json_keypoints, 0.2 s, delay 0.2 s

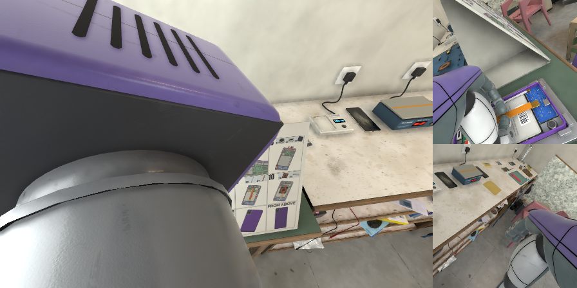R 355 -11 1254, 0 0 -100, 100 0 0, 96, tips 15 -12 123, 21 106 124, 4 106 125, -13 107 122. L -131 344 873, 2 -13 -99, -99 16 -4, 0, tips 18 -35 106, 19 -55 108, 6 -44 69, -10 -41 61. Base. Head 70 50. Camera 76 73 1385, 22 61 -76, 94 -34 0
{"right": {"points": [355.2, -11.2, 1373.7, 297.1, -11.0, 1253.7, 413.1, -10.9, 1253.6], "thumb": [14.9, -12.0, 123.1], "index": [21.1, 105.6, 124.2], "middle": [4.0, 106.2, 125.3], "ring": [-12.5, 106.7, 121.6]}, "left": {"points": [-133.9, 359.3, 991.7, -140.8, 345.5, 872.3, -121.1, 342.3, 873.2], "thumb": [17.8, -35.4, 105.8], "index": [18.7, -55.2, 108.3], "middle": [6.1, -44.1, 68.7], "ring": [-10.1, -41.2, 61.4]}, "base": [0.0, 0.0, 0.000], "head": [1.226, 0.867]}

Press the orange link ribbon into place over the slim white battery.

{"right": {"points": [355.3, -11.2, 1373.4, 297.2, -11.0, 1253.5, 413.2, -10.9, 1253.4]}, "left": {"points": [-134.0, 359.2, 991.9, -143.4, 345.8, 872.3, -118.7, 341.8, 873.5], "thumb": [17.8, -32.0, 105.7], "index": [17.6, -61.1, 107.8], "middle": [6.0, -44.1, 69.7], "ring": [-10.1, -40.7, 62.4]}, "base": [0.0, -0.1, 0.000]}
